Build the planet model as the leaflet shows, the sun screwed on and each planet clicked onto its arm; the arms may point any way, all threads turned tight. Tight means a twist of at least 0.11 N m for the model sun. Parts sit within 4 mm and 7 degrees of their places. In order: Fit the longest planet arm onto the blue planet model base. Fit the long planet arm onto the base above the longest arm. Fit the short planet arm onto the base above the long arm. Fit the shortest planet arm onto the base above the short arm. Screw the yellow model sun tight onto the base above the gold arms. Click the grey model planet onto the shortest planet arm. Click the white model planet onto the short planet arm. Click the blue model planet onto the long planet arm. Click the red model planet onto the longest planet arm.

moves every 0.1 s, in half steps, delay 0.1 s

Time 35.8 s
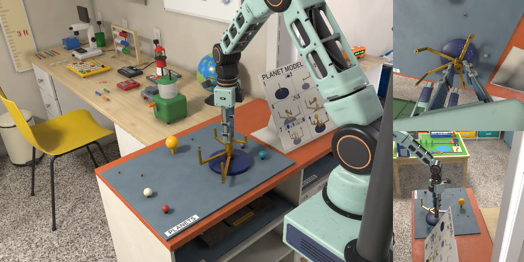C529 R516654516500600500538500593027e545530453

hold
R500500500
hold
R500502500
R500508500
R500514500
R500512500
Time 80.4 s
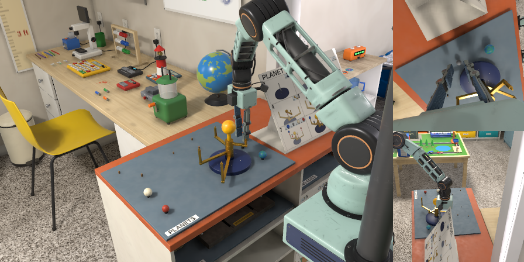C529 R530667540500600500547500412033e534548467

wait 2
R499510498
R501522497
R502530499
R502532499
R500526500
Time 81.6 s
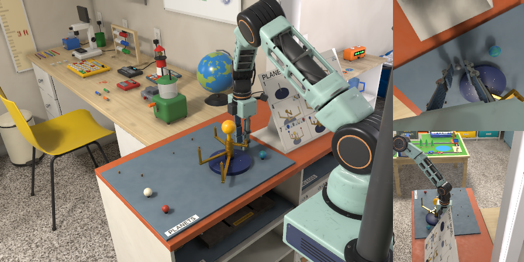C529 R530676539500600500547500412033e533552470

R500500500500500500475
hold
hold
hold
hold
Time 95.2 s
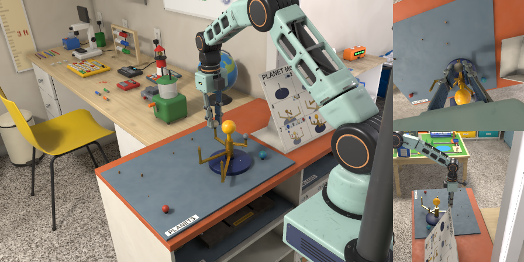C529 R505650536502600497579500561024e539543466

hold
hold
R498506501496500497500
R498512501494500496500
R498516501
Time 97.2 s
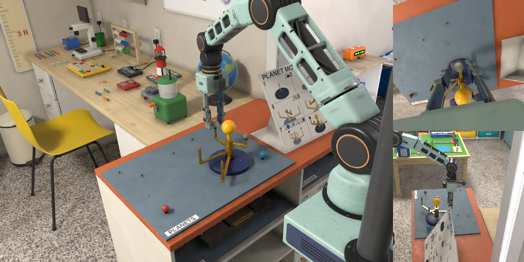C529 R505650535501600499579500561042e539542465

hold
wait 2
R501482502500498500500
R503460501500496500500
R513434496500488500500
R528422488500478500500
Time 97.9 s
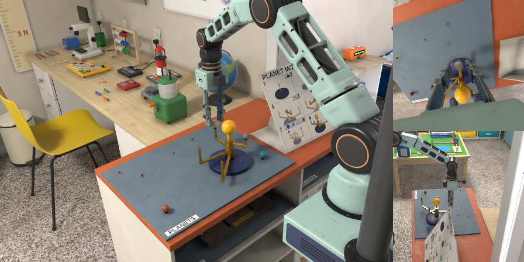C529 R505646535501600499579500562042e540540464

R555432480500472500500
R578460472500472500500
R588488470500474500500
R590510469500474500500
R587530468500472500500
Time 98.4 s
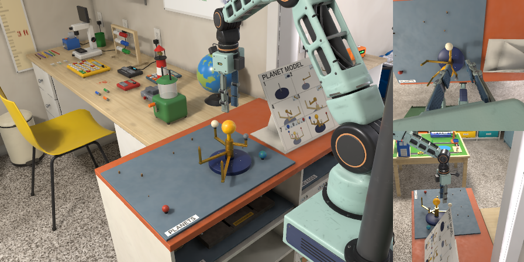C529 R521632529500600500562500579042e552528455

R580546472500472500500
R568562475499474498500
R556578479499474498500e507506514
R539590485500474500500
R527592491500474500500
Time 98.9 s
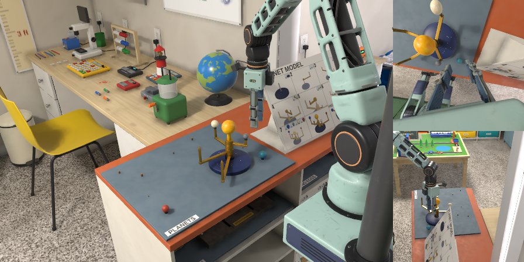C529 R542646522500600500539500592042e560525453

R515578495500478500500
R505558497500484500500
R502538499502490499500
R502522499
R500508500
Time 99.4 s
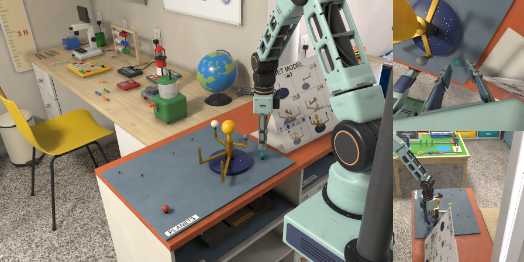C529 R546665520500600500522500598042e560531462

R500502500
hold
hold
R499510498
R497522495
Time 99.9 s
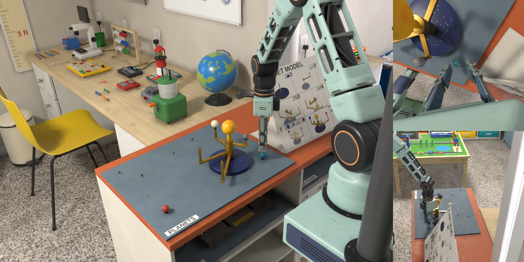C529 R546666520500600500522500598042e560531463

R497530495
R498532496
R499528498
R500522500
R500512500501500502500
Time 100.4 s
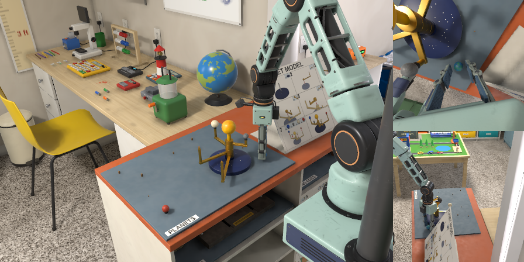C529 R545674519501600500522500598042e558534467

R500506500
hold
hold
R500500500500500500473
hold
hold
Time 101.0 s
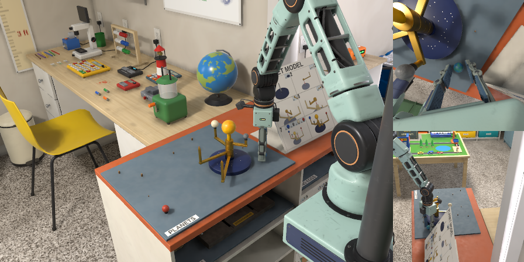C529 R545675519500600500522500598039e558535468

hold
hold
hold
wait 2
R500484500
R500464500500498500500
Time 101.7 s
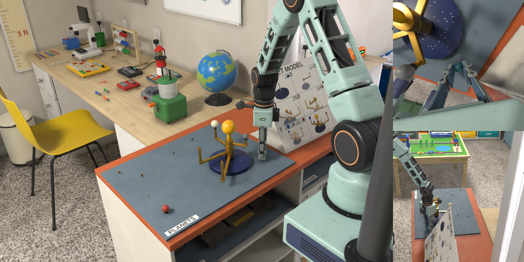C529 R545675519500600500522500598025e558535468

R499434498500490500500
R495412498500482500500
R489400496499480498500
R482402495497478499500
R471406490497478499500
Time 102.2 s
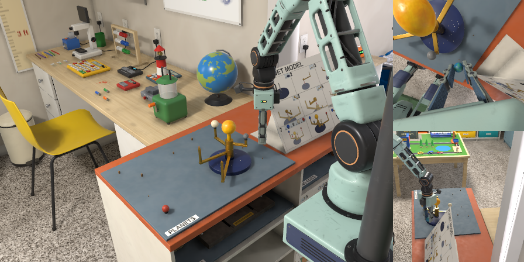C529 R544656519500600501511499599025e562526457

R460410487500478500500
R443424479500478500500
R428438476498480501500
R415458473497480499500
R409476469499478498500
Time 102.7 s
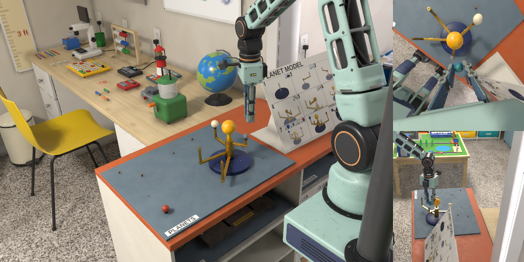C529 R531634515500600500491499600025e563520445

R406492469500478500500
R405500467501478502500
R406508469501480502500
R406516469499480503500
R412532470498480501500
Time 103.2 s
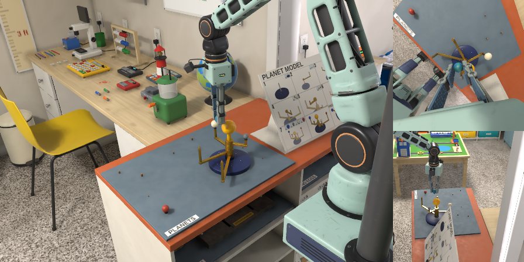C529 R505631506500600500471500596025e555522446

R422544474500480500500
R445550480501482502500
R472548489501488502500
R489536496501492502500
R496520500
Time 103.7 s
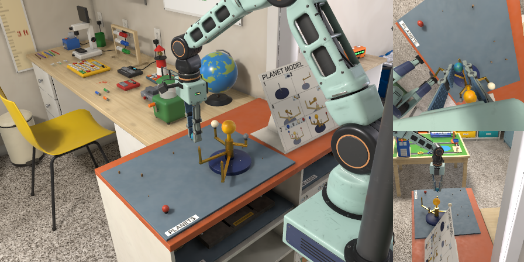C529 R488643500501600500455500589025e545529451

R500508500
hold
hold
hold
R508502503
R516504505
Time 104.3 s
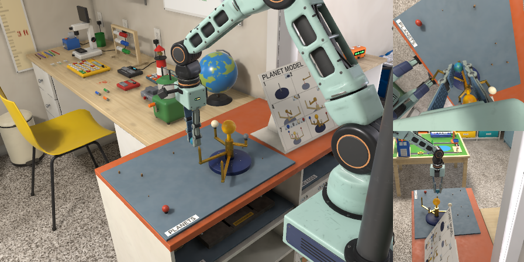C529 R487646500500600500454500589025e544529452

R517504507
R512506505
R506510504501500497500
R503512501
R499514498503500496500
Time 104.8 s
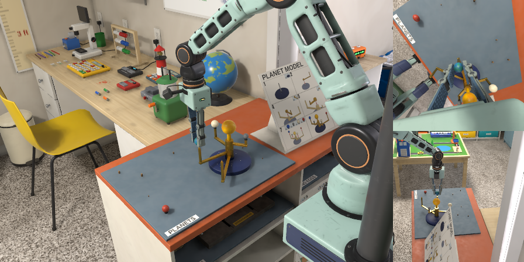C529 R491647502501600500454500589025e545529452

R499514498503500496500
R497510499503500496500
R498506501
R500504500
hold
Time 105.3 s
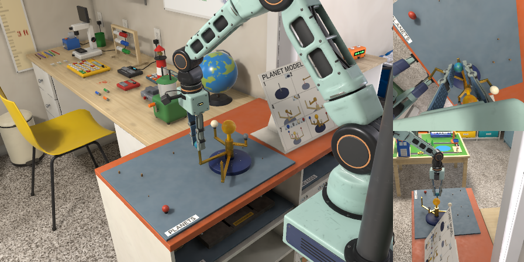C529 R490650501504600502454500589025e542531452

hold
R500508500501500497500
R497514499502500495500
R497518499504500494500
R499520498
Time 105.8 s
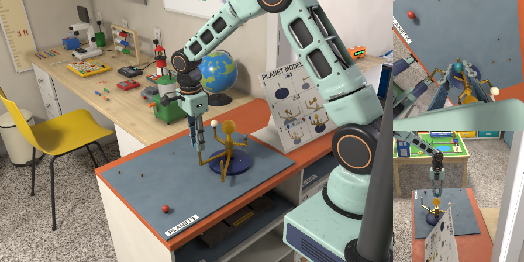C529 R490651501505600503454500589025e541531453

R500522500501500497500
R500522500501500497500
hold
hold
hold
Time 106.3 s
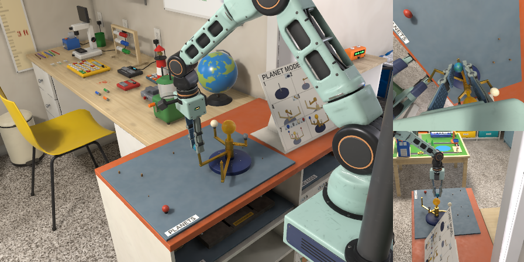C529 R489652501507600505454499589025e539532452

R505504502496500504500
R508492503493500508500
R508490503495500507500
R505494502497500504518
R503496501498500501500
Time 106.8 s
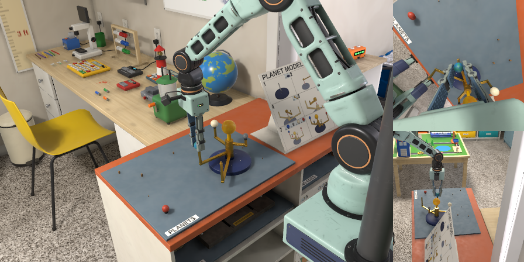C529 R490651502502600502454499589025e543531453

hold
hold
hold
hold
hold
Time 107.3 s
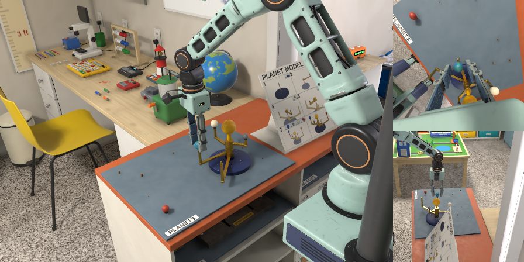C529 R490650502502600501454500589043e543530453

hold
R500484500
R496468493498498501500
R481472467498492501500
R465488439500488500494
R455508422500484500500
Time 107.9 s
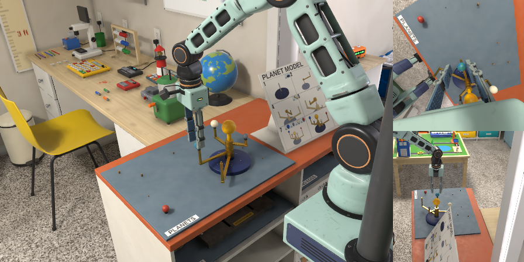C529 R488645497501600500450500587043e545529451

R455522422500484500500
R455532424500484500500e469504478
R455534424498484501500
R456536421498484501500
R458538425499484503500
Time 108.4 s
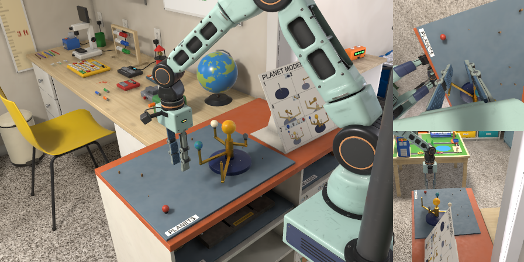C529 R475652476501600501438500578037e538529445

R457540427499484503500
R460544433500486500500
R469544446500488500500
R480538465498490501500
R490526480
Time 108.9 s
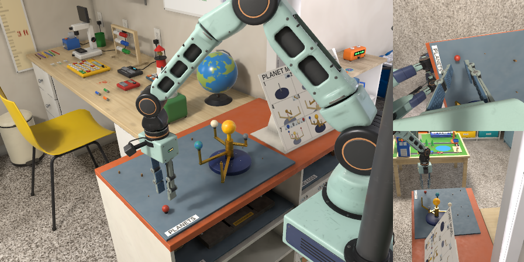C529 R465664459501600501428500569037e528534441

R495518494499498503500
hold
R502502499
hold
hold
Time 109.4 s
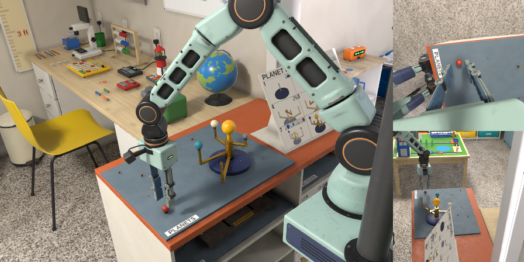C529 R464667457500600500427500568037e525536442

hold
R499510503
R497522504
R496530502
R498530501
R500526500
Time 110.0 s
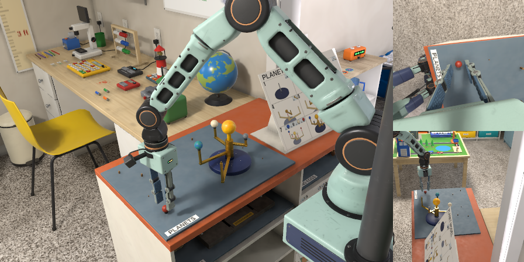C529 R464671457500600500426500568037e523538443

R500522500
R500512500
hold
R500502500
R500502500500500500473
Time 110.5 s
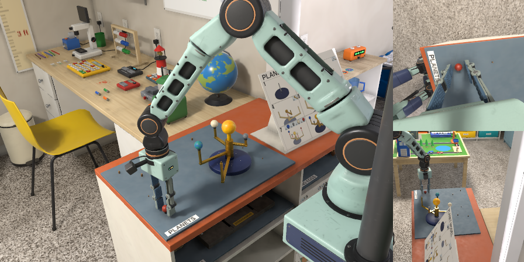C529 R464676457500600500426500568037e521541444

hold
hold
hold
hold
hold
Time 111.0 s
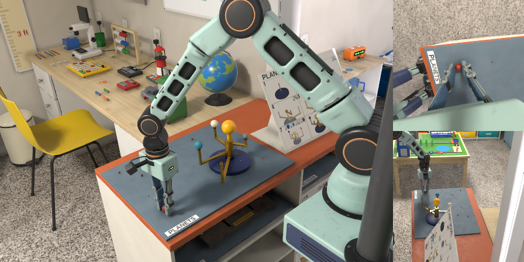C529 R464676457500600500426500568019e521541444

hold
hold
R501482502500498500500
R506464504500496500500
R529446513500486500500
R553436525500476500500
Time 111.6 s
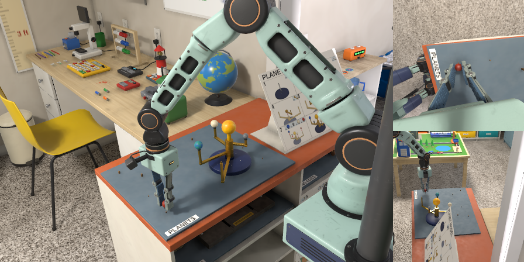C529 R465671458500600500425500566019e523538443

R573434535500472500500
R583442541499470498500
R586452542499470498500
R586456542499472498500
R588458541499472498500
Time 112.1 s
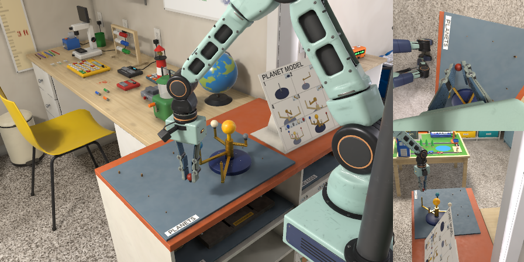C529 R486655468499600500410499543019e544525444

R586458542499472498500
R571468536501476497500
R554480527501482497500
R535490516499490498500
R518498509500496500500
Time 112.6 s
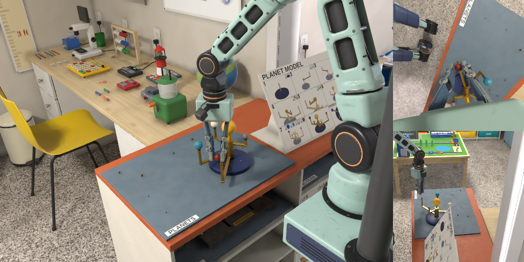C529 R505646477500600500403500523019e560518440

R506502504
R503500501
hold
hold
hold
R499502507
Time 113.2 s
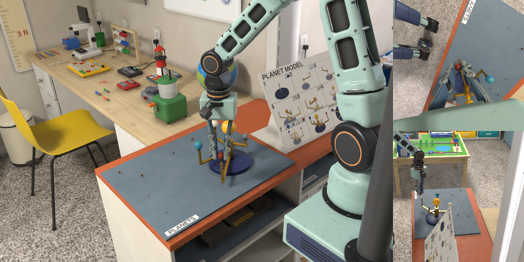C529 R507646478500600500402500522019e561518440

R500504513
R500508513
R500508509502500499500
R500510504504500498500
R500510500504500498500
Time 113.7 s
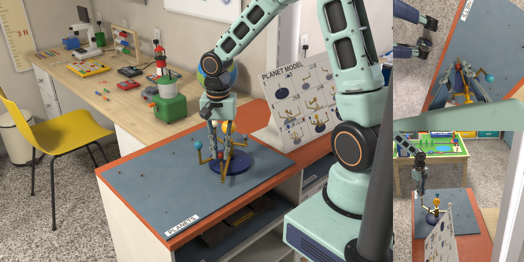C529 R507648480500600501402500522019e560519442

R500512500504500500500
R500514500504500500500
R501512497
R499508498502500499500
hold
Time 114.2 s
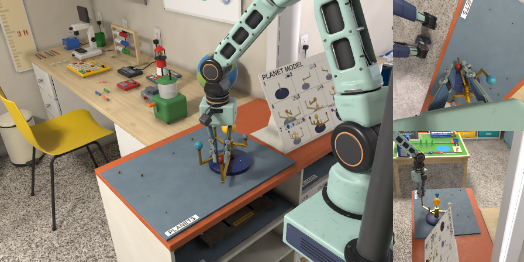C529 R507651480501600504402500522019e559519442

hold
hold
R500508500502500499500
R499514498504498500500
R499518498506500499500
